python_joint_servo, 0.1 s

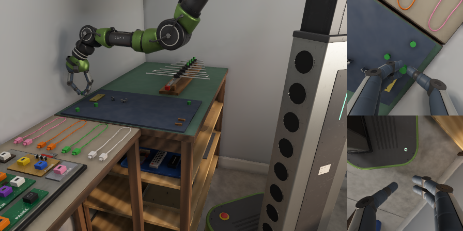R joints 0 -22 57 0 -69 0, 103 -220 554, 12 0 -99, 99 0 12, 30, tips 0 -24 146, 12 23 147, -12 23 147. L joints 48 27 64 -22 -57 -144, 469 698 879, 1 1 -100, 23 97 1, 5, tips 0 11 145, 12 -11 147, -12 -12 146. Torso joints 705. Base. Camera -659 724 1260, 84 -33 -42, -37 -93 0
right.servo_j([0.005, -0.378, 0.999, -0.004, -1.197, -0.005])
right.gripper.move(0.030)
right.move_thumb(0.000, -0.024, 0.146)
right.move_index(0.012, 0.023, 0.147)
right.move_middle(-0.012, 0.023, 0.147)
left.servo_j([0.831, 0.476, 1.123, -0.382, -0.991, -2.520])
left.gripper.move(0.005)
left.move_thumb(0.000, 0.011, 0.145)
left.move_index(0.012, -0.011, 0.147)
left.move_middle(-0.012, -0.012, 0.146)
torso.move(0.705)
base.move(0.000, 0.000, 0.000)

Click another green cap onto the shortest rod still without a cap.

right.servo_j([0.007, -0.377, 0.999, -0.005, -1.198, -0.007])
left.servo_j([0.750, 0.408, 1.325, -0.364, -1.123, -2.560])
left.gripper.move(0.000)
left.move_thumb(0.000, 0.003, 0.142)
left.move_index(0.012, -0.005, 0.144)
left.move_middle(-0.012, -0.007, 0.144)
